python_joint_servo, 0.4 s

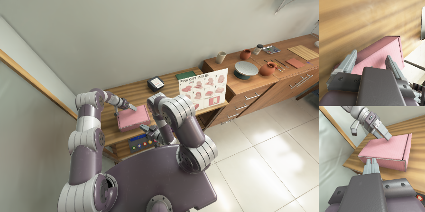R joints -14 55 62 96 -22 -106 3, 366 -28 876, 78 57 -26, 51 -82 -27, 4. L joints -7 83 -9 70 -136 -43 119, 564 17 834, -2 -47 -88, -56 -73 40, 86. Torso joints 771. Base. Head -20 56. Camera 10 -23 1635, 52 -19 -83, -34 -94 0
right.servo_j([-0.244, 0.967, 1.087, 1.671, -0.391, -1.852, 0.060])
right.gripper.move(0.004)
left.servo_j([-0.131, 1.443, -0.165, 1.215, -2.379, -0.752, 2.079])
left.gripper.move(0.086)
torso.move(0.771)
base.move(0.000, 0.000, 0.000)
head.move(-0.349, 0.978)

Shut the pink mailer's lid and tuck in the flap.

right.servo_j([0.261, 1.094, 1.076, 1.547, -0.753, -1.867, 0.262])
right.gripper.move(0.012)
left.servo_j([-0.156, 1.285, -0.132, 1.378, -2.326, -0.709, 1.702])
left.gripper.move(0.069)
head.move(-0.347, 0.978)
